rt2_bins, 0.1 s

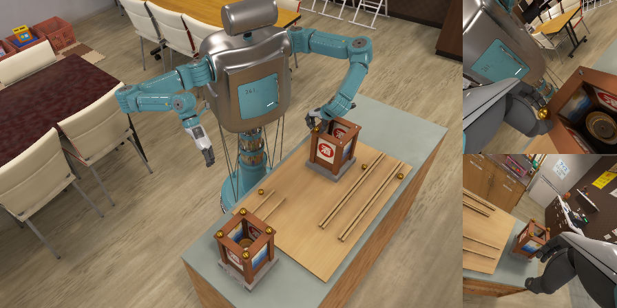R 400 -361 1155, 0 0 -100, 100 0 0, 46, tips 15 16 124, 21 77 125, 5 77 125. L 385 140 1053, 1 1 -100, 97 22 1, 32, tips 16 -23 124, 24 -71 125, 7 -71 125. Base. Camera 1279 -565 2101, -65 22 -73, 42 90 -10

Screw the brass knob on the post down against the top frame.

0 128 128 128 128 128 128 133 128 128 128 128 128 128 128 128 128 128 127 129 128 126 169 168 128 128 128 128 128 128 128 128 128 128 128 128
